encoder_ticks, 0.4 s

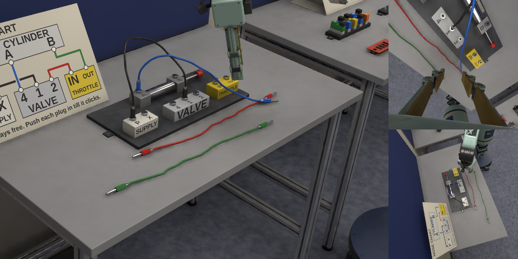R joints 35 43 90 -6 63 18, 633 -467 170, -26 8 -96, -74 -65 15, 60. Torso joints 155. Camera 1991 543 977, -65 -55 -52, -68 73 8
2452,2534,3070,1984,2761,2247,60,155

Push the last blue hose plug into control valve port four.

2516,2598,3053,2012,2918,2035,62,155
